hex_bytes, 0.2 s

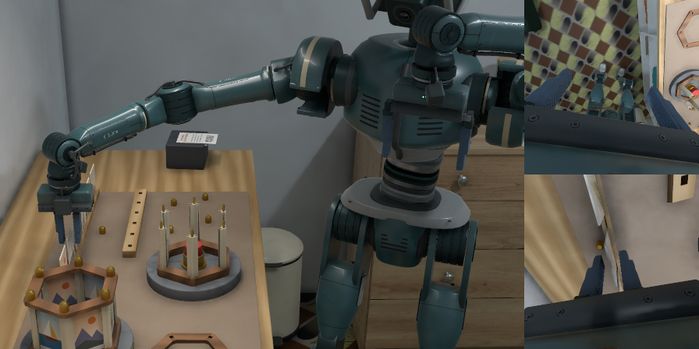R -401 844 1482, 0 100 0, 100 0 5, 23. L 272 495 1159, 0 100 0, -93 0 38, 110. Base. Camera 934, 1 42 91, 100 -2 0

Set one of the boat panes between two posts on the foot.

800800800800800800FFF800800800800800800000800800800
